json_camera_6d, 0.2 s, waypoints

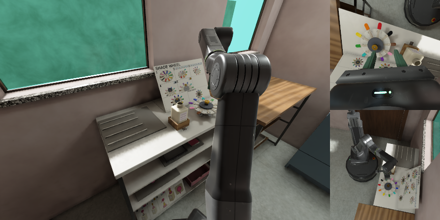R 249 -131 698, 0 83 55, -60 44 -67, 50. Base. Head 42 34. Camera 496, 0 -83 -55
{"arm": {"position": [0.249, -0.131, 0.698], "rotation": [0.801, 0.329, -0.500, -0.599, 0.442, -0.668], "gripper": 0.050}, "base": [0.000, 0.000, 0.000], "head": [0.735, 0.586]}

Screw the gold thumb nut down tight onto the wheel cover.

{"done": true}
